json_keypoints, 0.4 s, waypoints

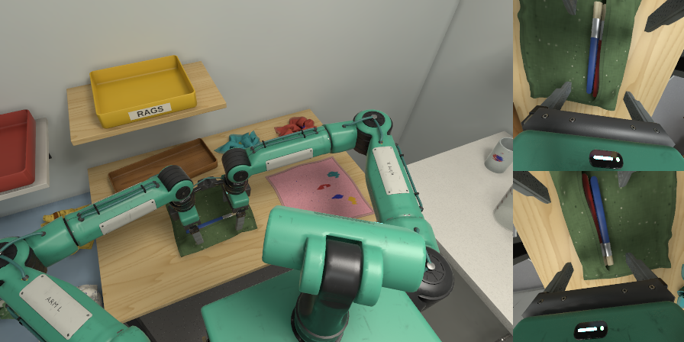R 514 -15 62, 2 10 -99, 100 -1 2, 102. L 513 108 62, 1 -10 -100, -100 0 -1, 102. Base. Camera -68 157 921, 61 -27 -74, -39 -92 1
{"right": {"points": [511.1, -27.3, 181.8, 452.8, -14.4, 61.0, 575.1, -15.2, 63.9]}, "left": {"points": [512.1, 119.5, 181.5, 452.3, 107.8, 61.4, 574.3, 107.4, 62.7]}, "base": [0.0, 0.0, 0.000]}

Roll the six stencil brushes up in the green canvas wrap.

{"right": {"points": [501.4, -28.1, 164.0, 441.8, -14.5, 43.9, 564.2, -15.5, 45.4]}, "left": {"points": [503.8, 119.6, 164.0, 442.1, 107.8, 44.9, 564.2, 107.4, 44.3]}}
